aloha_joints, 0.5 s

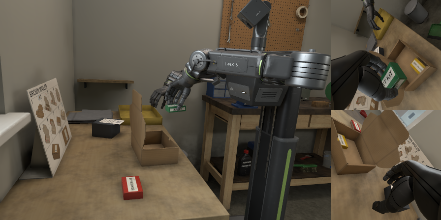R joints 32 73 -43 132 53 -43 17, 460 -204 966, 27 7 -96, 72 64 25, 49, tips 12 9 104, 18 70 106, 3 70 105, -11 70 102, -23 72 92. L joints 96 69 -92 119 103 -52 -44, 472 190 1049, 33 3 -94, -9 100 0, 37, tips 13 -15 105, 17 -65 106, 3 -65 106, -10 -61 102, -23 -67 92. Torso joints 732. Base. Camera 700 1028 1221, -21 -95 -21, -98 21 5
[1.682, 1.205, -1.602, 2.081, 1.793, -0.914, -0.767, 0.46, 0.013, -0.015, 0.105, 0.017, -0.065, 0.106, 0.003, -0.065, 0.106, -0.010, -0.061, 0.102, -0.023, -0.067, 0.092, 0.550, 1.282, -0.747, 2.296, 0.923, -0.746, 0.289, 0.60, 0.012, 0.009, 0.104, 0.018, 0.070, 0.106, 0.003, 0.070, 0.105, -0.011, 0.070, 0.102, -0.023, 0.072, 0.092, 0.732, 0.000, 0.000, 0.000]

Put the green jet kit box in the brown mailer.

[1.437, 0.770, -1.752, 1.718, 1.513, -0.593, -0.665, 0.28, 0.014, -0.026, 0.103, 0.017, -0.058, 0.105, 0.004, -0.059, 0.104, -0.010, -0.060, 0.102, -0.023, -0.065, 0.092, 0.549, 1.286, -0.745, 2.300, 0.924, -0.745, 0.291, 0.60, 0.013, 0.009, 0.104, 0.018, 0.070, 0.105, 0.004, 0.069, 0.105, -0.010, 0.070, 0.102, -0.023, 0.071, 0.092, 0.732, 0.000, 0.000, 0.000]
